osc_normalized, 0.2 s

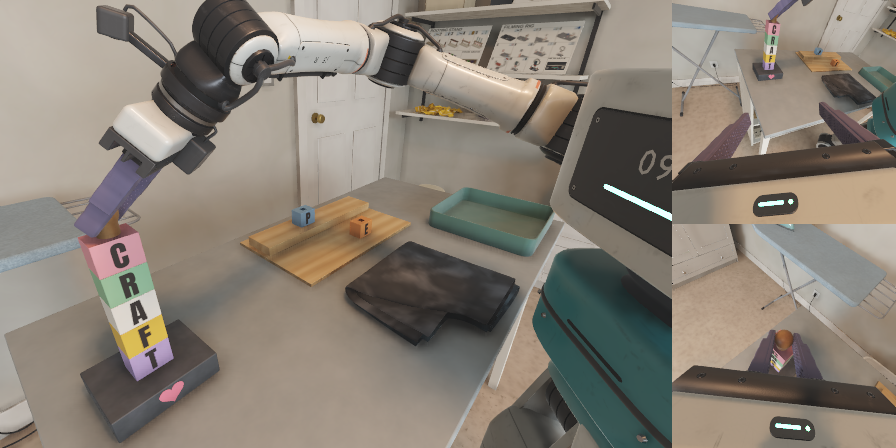R 686 -92 1088, 70 1 -71, 2 -100 0, 32. L 420 324 1052, 29 -82 -50, -80 -49 33, 128. Base. Camera 404 257 1254, 1 -90 -44, -100 -2 2

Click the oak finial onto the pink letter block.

[-0.003, -0.005, -0.019, -0.004, 0.000, 0.000, -0.12, 0.000, 0.000, 0.000, 0.000, 0.000, 0.000, -1.00, 0.000, 0.000, 0.000]
